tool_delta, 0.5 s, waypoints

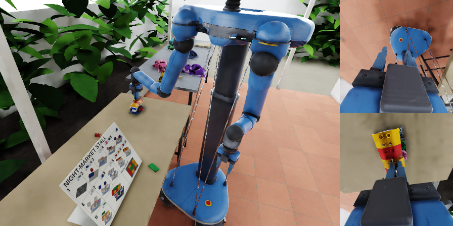R -235 786 1401, 0 100 0, -96 0 29, 9. L 309 752 664, 0 100 0, -76 0 65, 50. Base. Camera 898, 3 55 83, 100 -5 0

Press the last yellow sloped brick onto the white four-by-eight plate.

R501497506501501499515 L501500501500500500500 B500500500
